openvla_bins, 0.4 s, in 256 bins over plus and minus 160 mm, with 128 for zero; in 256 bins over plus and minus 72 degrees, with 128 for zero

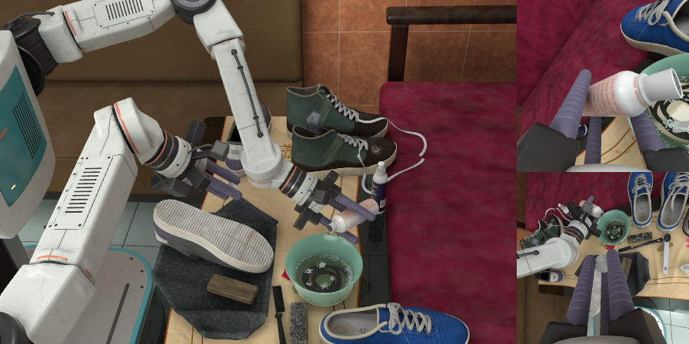R -49 32 1107, 66 40 64, 47 44 -76, 22. L 217 112 1288, 84 53 5, -51 82 -26, 53. Camera 1090, -7 -74 -67

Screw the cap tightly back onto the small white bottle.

128 128 128 128 128 128 30 127 126 127 125 126 127 99
